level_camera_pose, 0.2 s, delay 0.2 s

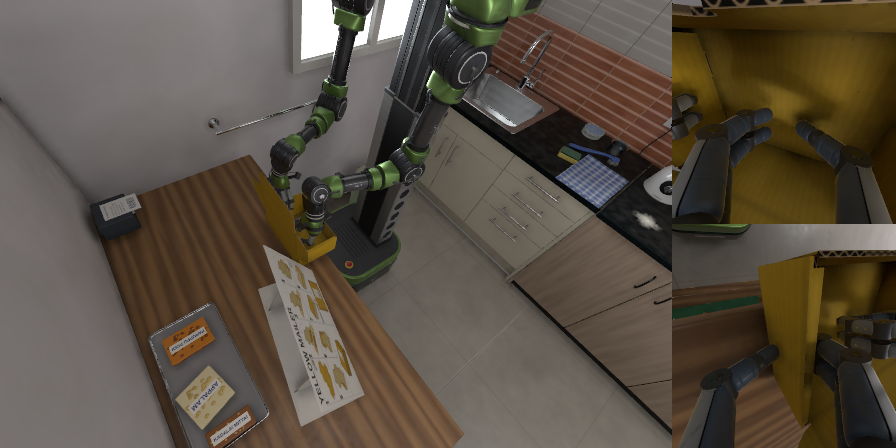R -100 954 736, 15 88 -44, 54 -45 -71, 16, tips 0 -13 143, 12 21 147, -12 20 147. L -31 968 624, -36 92 16, 49 33 -81, 25, tips 0 21 145, 12 -21 147, -12 -21 146. Base. Camera 1834, 9 81 58, 99 -11 0
R475738434515588456554455429016t500500500i500500500m500500500 L492742406464592516549533419025t500500500i500500500m500500500 B500500500

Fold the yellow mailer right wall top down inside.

R474737434515588454553454429000t500518491i500479492m500476490 L493745406465592516549533419050t500526504i500501499
